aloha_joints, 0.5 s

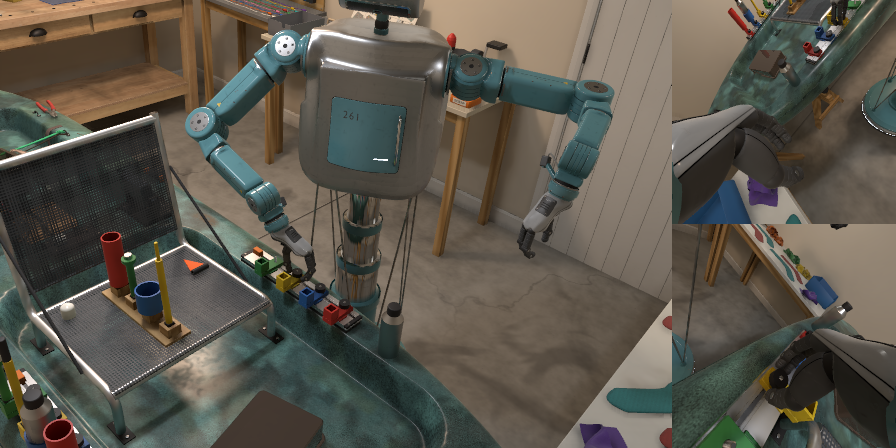R joints 37 43 -73 101 60 -41 -21, 360 -110 28, 1 -1 -100, 32 95 -1, 34, tips 15 23 124, 24 71 126, 6 71 125. L joints 54 88 -58 104 96 -68 -26, 364 459 248, -24 20 -95, -73 61 31, 40, tips 15 -19 124, 24 -74 125, 6 -74 126. Torso joints 468. Base. Camera 1637 217 1066, -82 -15 -55, -22 97 6
[0.945, 1.537, -1.009, 1.811, 1.670, -1.182, -0.459, 0.41, 0.015, -0.019, 0.124, 0.024, -0.074, 0.125, 0.006, -0.074, 0.126, 0.653, 0.743, -1.275, 1.755, 1.043, -0.710, -0.371, 0.35, 0.015, 0.023, 0.124, 0.024, 0.071, 0.126, 0.006, 0.071, 0.125, 0.468, 0.000, 0.000, 0.000]

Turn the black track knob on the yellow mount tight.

[0.943, 1.536, -1.010, 1.809, 1.670, -1.180, -0.461, 0.41, 0.016, -0.020, 0.124, 0.024, -0.074, 0.125, 0.006, -0.073, 0.125, 0.771, 0.693, -1.342, 1.611, 1.441, -0.813, -0.923, 0.35, 0.015, 0.023, 0.124, 0.024, 0.071, 0.126, 0.006, 0.072, 0.125, 0.468, 0.000, 0.000, 0.000]
